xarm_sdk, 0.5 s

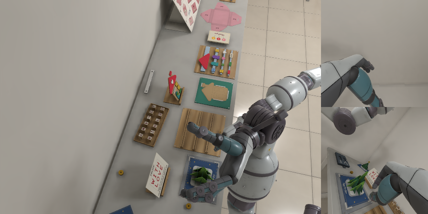R 754 -38 125, 35 38 -86, 44 74 51, 3, tips 21 41 154, 24 75 155, 9 54 93. L 785 331 736, 80 45 39, 36 -89 30, 119, tips 21 14 152, 30 -130 154, 6 -130 154. Base. Camera 734 575 1314, 26 -49 -83, -90 -44 -2
right.set_servo_cartesian([754.1, -38.0, 125.4, 149.5, 5.4, 146.1])
right.set_gripper_position(23)
right.move_thumb(21.4, 41.2, 153.6)
right.move_index(23.7, 75.3, 154.8)
right.move_middle(8.8, 54.3, 92.7)
left.set_servo_cartesian([785.4, 331.0, 736.2, 37.0, -60.4, 168.8])
left.set_gripper_position(850)
left.move_thumb(21.4, 13.6, 151.9)
left.move_index(29.9, -129.6, 153.6)
left.move_middle(5.8, -130.1, 154.5)
base.move(0.0, 0.0, 0.0)

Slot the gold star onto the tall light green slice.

right.set_servo_cartesian([765.3, -95.5, 109.0, 152.5, -14.1, 134.7])
right.set_gripper_position(24)
right.move_index(23.7, 75.2, 154.8)
right.move_middle(8.8, 54.3, 92.8)
left.set_servo_cartesian([785.3, 330.9, 736.4, 37.0, -60.4, 168.8])
left.move_thumb(21.3, 13.5, 151.9)
left.move_index(29.9, -129.5, 153.6)
left.move_middle(5.8, -130.0, 154.5)
base.move(0.1, -0.1, 0.0)
